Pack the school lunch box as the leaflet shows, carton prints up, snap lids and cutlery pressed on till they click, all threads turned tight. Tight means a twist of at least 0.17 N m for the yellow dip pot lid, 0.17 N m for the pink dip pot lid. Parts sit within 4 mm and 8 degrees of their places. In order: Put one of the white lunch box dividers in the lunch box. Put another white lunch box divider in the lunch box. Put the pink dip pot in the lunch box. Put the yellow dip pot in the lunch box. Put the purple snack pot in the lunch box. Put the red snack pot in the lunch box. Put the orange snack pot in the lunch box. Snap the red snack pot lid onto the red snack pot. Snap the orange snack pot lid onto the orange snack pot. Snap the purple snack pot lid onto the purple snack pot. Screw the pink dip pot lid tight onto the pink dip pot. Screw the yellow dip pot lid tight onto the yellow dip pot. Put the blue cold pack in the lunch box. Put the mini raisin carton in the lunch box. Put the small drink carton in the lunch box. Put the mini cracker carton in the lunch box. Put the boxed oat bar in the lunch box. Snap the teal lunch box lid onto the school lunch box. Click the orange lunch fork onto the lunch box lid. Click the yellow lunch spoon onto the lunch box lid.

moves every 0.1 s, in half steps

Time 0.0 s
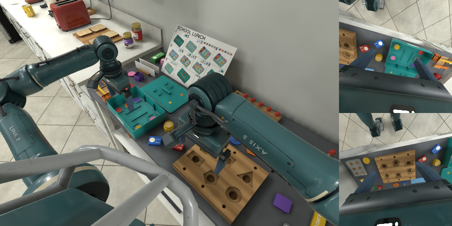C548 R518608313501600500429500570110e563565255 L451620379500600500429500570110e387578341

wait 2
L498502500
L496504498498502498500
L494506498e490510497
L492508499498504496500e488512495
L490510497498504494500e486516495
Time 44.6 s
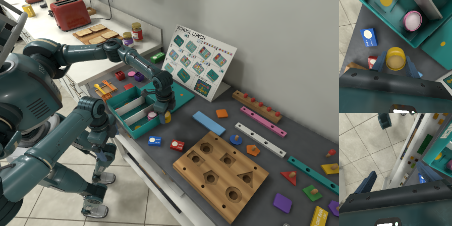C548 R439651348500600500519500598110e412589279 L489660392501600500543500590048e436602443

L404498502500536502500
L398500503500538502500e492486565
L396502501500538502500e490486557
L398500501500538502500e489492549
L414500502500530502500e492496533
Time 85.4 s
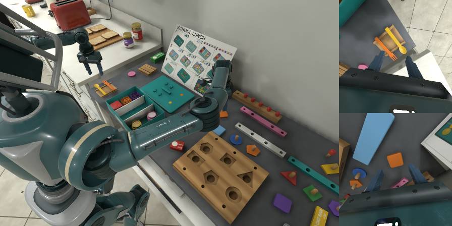C548 R562663413517599500494501600069e523601344 L391651469500600499401500513058e322599441

R512528505502500498500
hold
L500500500
hold
R500500502
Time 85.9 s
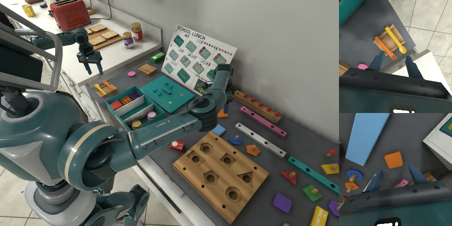C548 R563667414518598501494500600069e523603346 L391651469500600500401500513058e321599441

hold
hold
hold
R500520498500494500500
R500540496500490500500
R502550496
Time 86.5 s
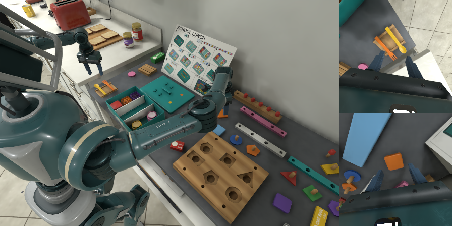C548 R564671413518598502491500600069e523605345 L391651469500600500401500513058e321599441

R502546498
R500536500
R498526500
R500514502
R500504500
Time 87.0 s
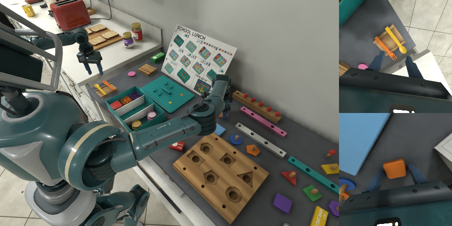C548 R564679413518598502490500599069e522609346 L391651469500600500401500513058e321599441

hold
hold
R500500500500500500474
hold
hold
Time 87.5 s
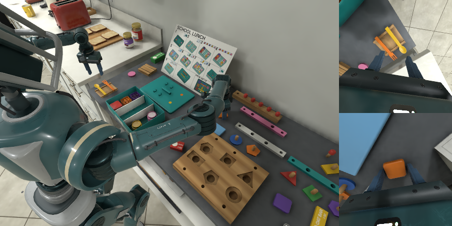C548 R564679413518598502490500599058e523609346 L391651469500600500401500513058e321599441

hold
hold
hold
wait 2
R500480500
R500458500
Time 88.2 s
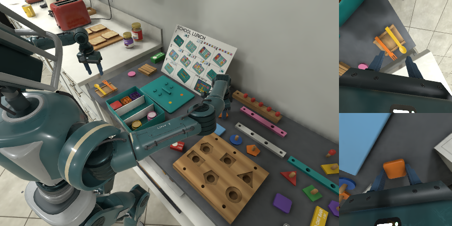C548 R564678413518598502490500599052e523608346 L391651469500600500401500513058e321599441

R500442500
R496434500
R470426504
R439430510500498500500e503454484
R409454514500490500500e501460484 Le500490500
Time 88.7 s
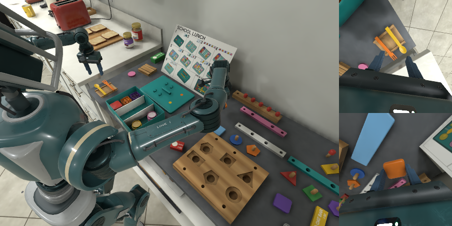C548 R557660414518598502489499599052e524599342 L391651469500600500401500513058e321599441

R387482518498482502500
R379498518498482502500
R377504520500482502500
R375504520500482502500
R375504520500482502500
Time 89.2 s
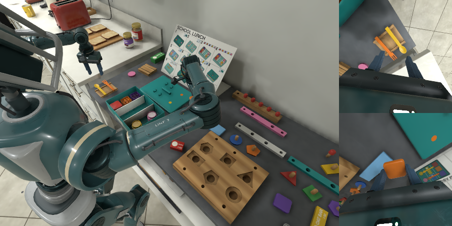C548 R529658419517598505475500597052e523595343 L391651469500600500401500513058e322598441

R377504518500482500500e480486537
R377506518500484500500
R377504518500484502500
R377504518498482502500
R377504518498482502500
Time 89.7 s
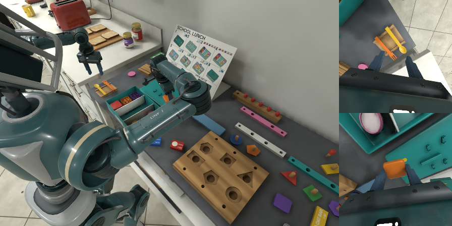C548 R492659424516598507458500591052e516592354 L391651469500600500401500513058e322598441

R377504520500484502500
R377504520502484500500
R377504518500482500500e440494562
R377504518500482502500e434494561
R381504520500484502500
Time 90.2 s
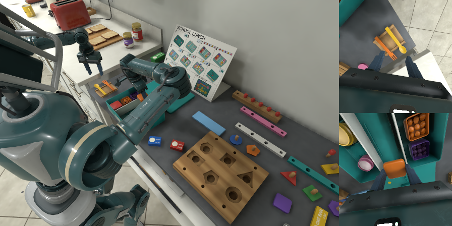C548 R459661429515598509444500583052e501591371 L391651469500600500401500513058e322598441

R389504517500484500500
R405502514500486500500
R431502511502490502500
R458502507502494502500
R482502503
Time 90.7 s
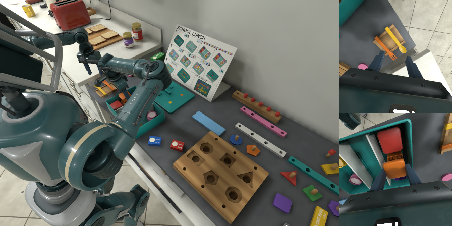C548 R437661433513598511436500577052e487592381 L391651469500600500401500513058e322598441

R494500500
hold
hold
hold
R504518498512502497500
R506536496522502497500
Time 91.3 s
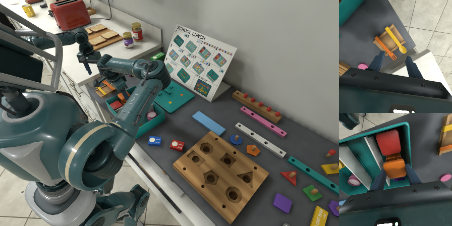C548 R437663433514598515436498577052e487593381 L391651469500600500401500513058e321598441

R504532494516500499500
R502518498506500502500
R500510500
R500508500
R500504502
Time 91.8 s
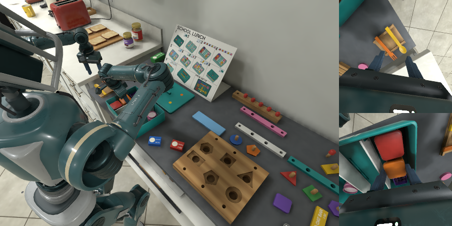C548 R437668432514597522436492577052e489594380 L391651469500600500401500513058e321598441

R500502506
R500502506
R500502506
R500502504494500500500
R500504502488500501500
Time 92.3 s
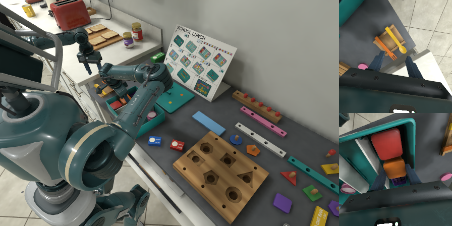C548 R437669434514597520436493577052e488595381 L391651469500600500401500513058e321598441

R500504500486500501500
R500506498486500501500
R500508498
R500510500
R500512500
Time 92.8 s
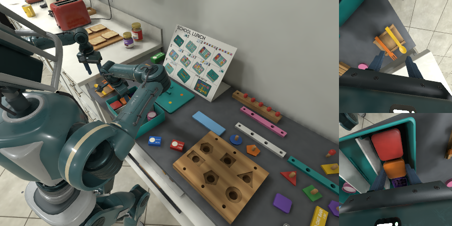C548 R437670433513598512436500577052e486597382 L391651469500600500401500513058e321598441

R500514500
R500518500498500500500
R500518500
hold
R500520500
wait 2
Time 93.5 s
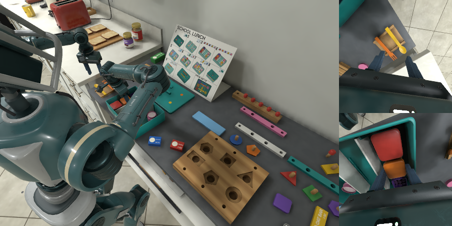C548 R437670434514598512436500577052e486597382 L391651468500600500401500513058e321598441

R500510500498500502510
R500504500498500502506
R500498500500500500500
hold
R500496500
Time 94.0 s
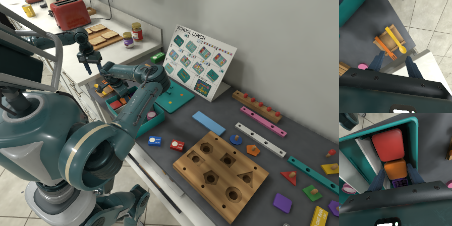C548 R437671433514598511436500577061e486598382 L391651469500600500401500513058e321598441

hold
hold
hold
hold
hold
R500486500
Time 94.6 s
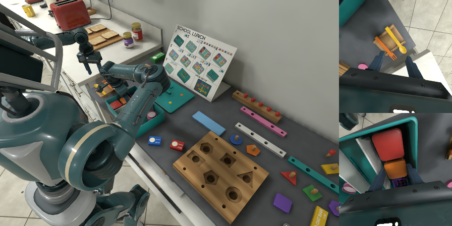C548 R437671433514598511436500577058e486597382 L391651469500600500401500513058e321598441

R500472500
R500458500
R506456496500502500500
R538470471500508502500
R572488443500516502500
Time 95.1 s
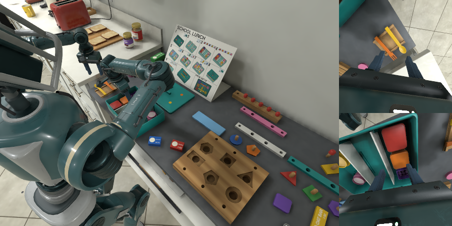C548 R440662431514598511438500579058e490592379 L391651469500600500401500513058e321598441

R593498428498522504500e588482434
R599498421498524504500
R601498419498524502500
R601500419498524502500
R603498419500526504500
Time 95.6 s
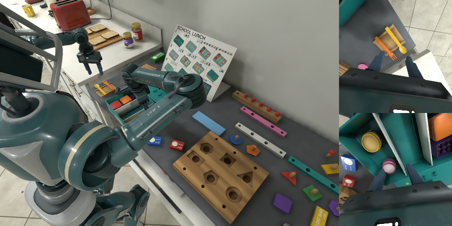C548 R469661408512599508458498591058e513590357 L391651469500600500401500513058e321598441

R603498419498526504500 L500500500
R601498419498524502500e554504380
R601498421498524502500e542506377
R601498421498524502500
R603498419498524502500
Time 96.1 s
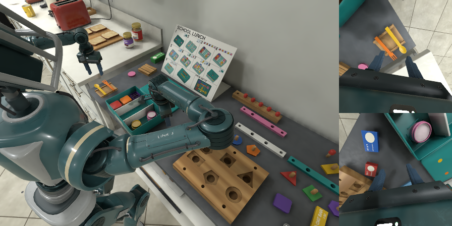C548 R496660387510599505480497598058e528592324 L391651469500600500401500513058e321598441

R601498419498524502500
R601498421498524502500
R601498421500524502500
R603498421500524502500
R603498421498524502500
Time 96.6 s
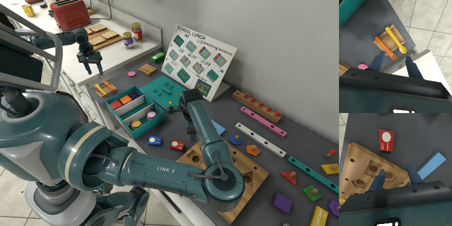C548 R523659365508600504503496600058e527602291 L391651469500600500401500513058e321598441

R603498421498524502500
R601498421498524502500
R601498421498524502500
R603498421498524502500
R603498421500524502500
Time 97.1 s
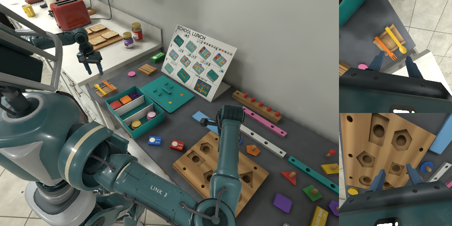C548 R547659346505600501523497597058e520609275 L391651469500600500401500513058e321598441

R601496421500524502500
R601496421498524502500e493508492
R601498421498524502500e500504504
R603498423498524502500
R603496423498524500500
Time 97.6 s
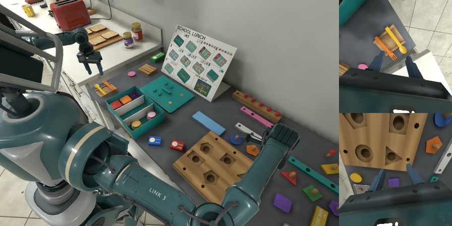C548 R577658322501600500546499589058e519610273 L391651469500600500401500513058e321598441

R601500423498524500500
R594508430500522500500
R586518438500518500500e528474560
R563532456498512500500e524480557 Le500492498
R538542475498504498500e517496543
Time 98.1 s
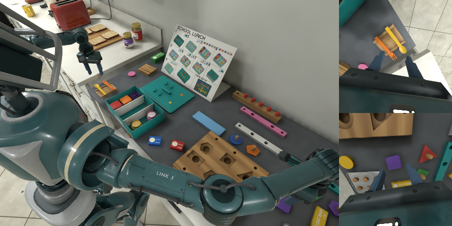C548 R597664306499600500560500580058e525605286 L391651469500600500401500513058e321597441

R519532491e507506522
R508512499e502500506 Le500508500
Re500498502
R500498502500500498500
R500500500
